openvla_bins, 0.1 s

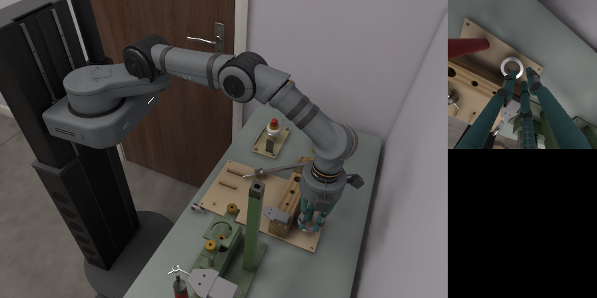R 233 200 889, 0 73 69, 75 45 -48, 27. Base. Camera 805, 0 -73 -68

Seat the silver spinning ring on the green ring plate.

128 131 130 128 128 128 53 128 128 128
